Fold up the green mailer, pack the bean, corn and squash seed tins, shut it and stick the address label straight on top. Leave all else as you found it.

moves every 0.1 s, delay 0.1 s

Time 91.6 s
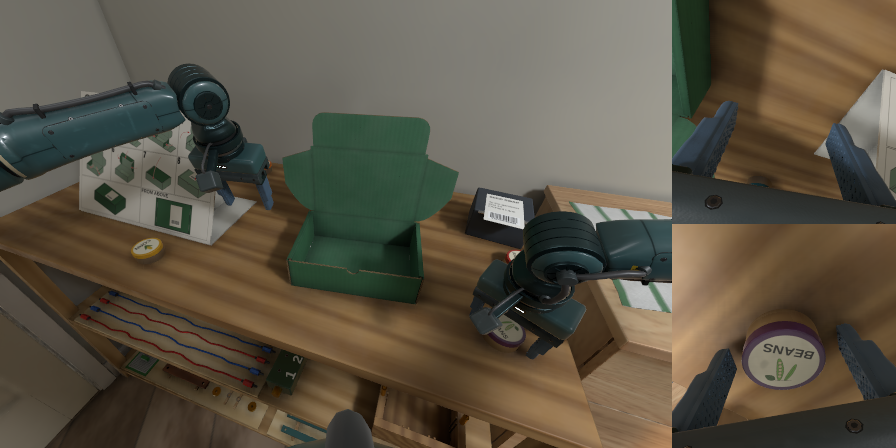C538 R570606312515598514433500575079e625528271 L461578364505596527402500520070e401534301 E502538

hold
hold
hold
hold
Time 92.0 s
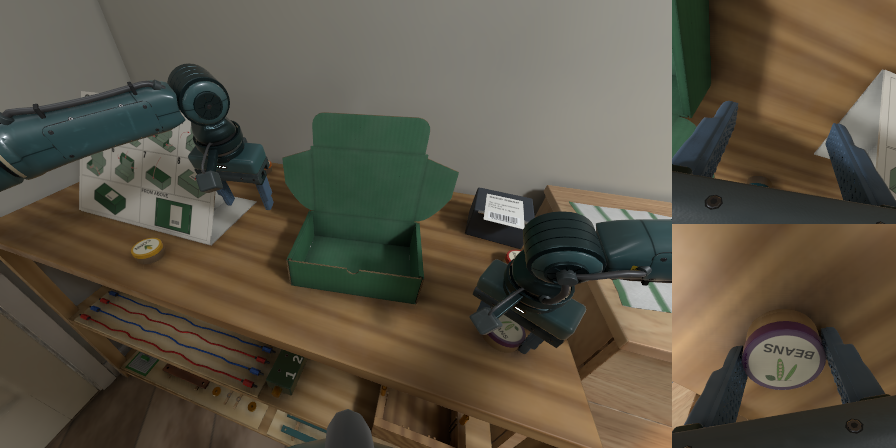C538 R570606312515598514434500575056e625528271 L461578364505596527402500520070e401534301 E502538

hold
hold
hold
R500500500500500500490
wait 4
R500478501501499500500
R498457502501497500500
R491453509500492500500
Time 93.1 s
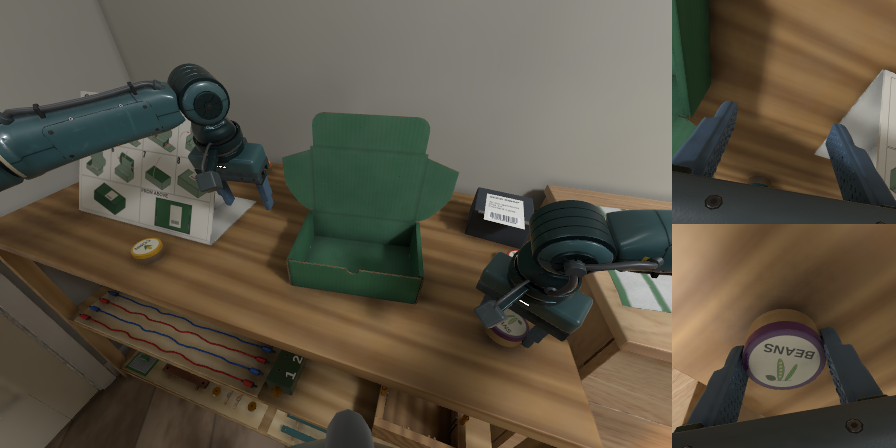C538 R570600312515598515433499574056e625527270 L461578364505596527402500520070e401534301 E502538

R482461519499488500500
R473475529499486500500e477480524
R467488534500486500500e471484531
R465494537501486500500e469491533
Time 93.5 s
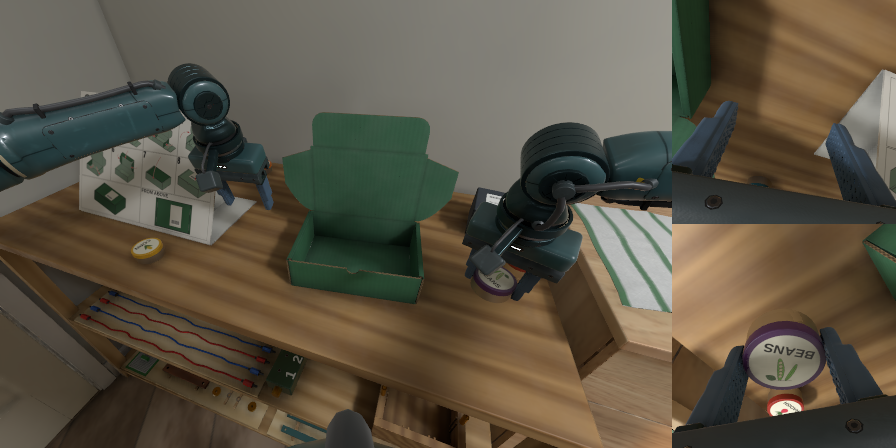C538 R561585322512598516420500561056e620519274 L461578364505596528402500520070e401534301 E502538

R464496539501486500500e468495532
R464496539500485501500e467497529
R465496538500485501500
R465497538501486501500
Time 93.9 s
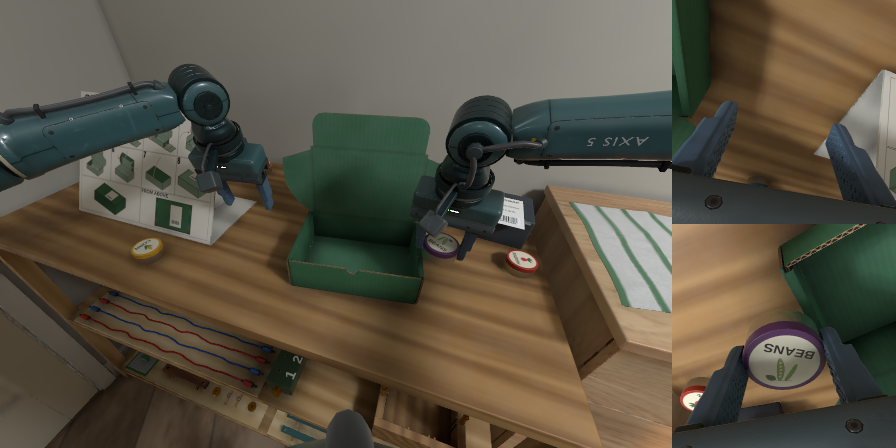C538 R545583339508598518409500542056e605516288 L461578364505596527402500520070e401534301 E502538

R465501538501486500500
R470513533501487500500
R476528526501490500500
R487541515501494500500
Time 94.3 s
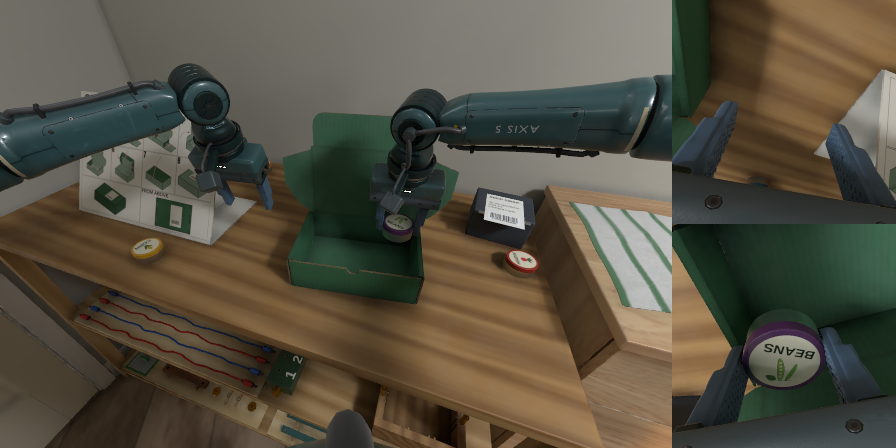C538 R531587354504598519403500522056e590519299 L461578364505596528402500520070e401534301 E502538

R496547506
R501541501
R501528500501500500512
R501514500
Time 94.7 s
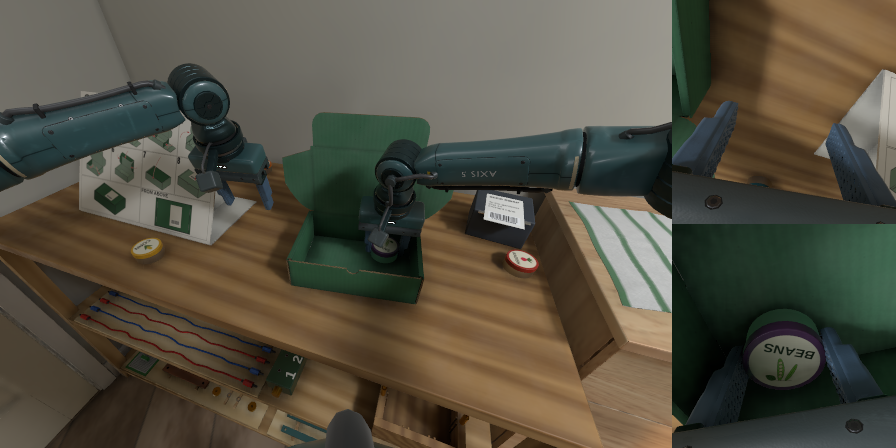C538 R529604357504598520402500519056e586529304 L461578364505596527402500520070e401534301 E502538

hold
R501500500
hold
hold
R500477497e502484496 L477505497499500500510
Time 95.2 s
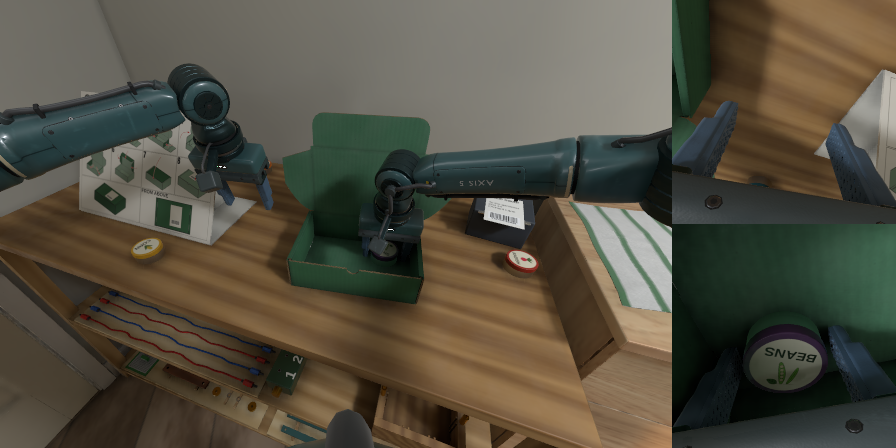C538 R529607357504598521402500519068e586530304 L461578364505596527402500520070e401534301 E502538

R500453494501500500500 L454509494
R505446491502500500500 L445511492498500500500
R516454489501500500503 L447511493
R533467488501500500500 L447512493498499501500
